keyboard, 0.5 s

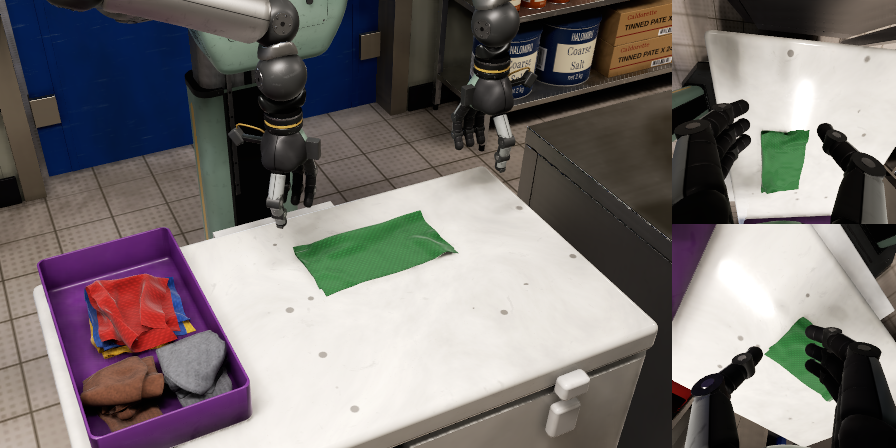R -80 807 1117, 1 100 -5, 30 5 95, 49, tips 0 -34 145, 23 33 146, 0 33 147, -23 33 147. L 261 787 1260, 3 100 -5, 42 -6 -91, 79, tips 0 49 145, 23 -48 147, 0 -48 147, -23 -48 147. Base. Camera 1780, 0 60 80, 100 0 0

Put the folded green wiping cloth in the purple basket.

R> a2 r4 s18 i3 e11 j1 L> d32 r8 i3 j1
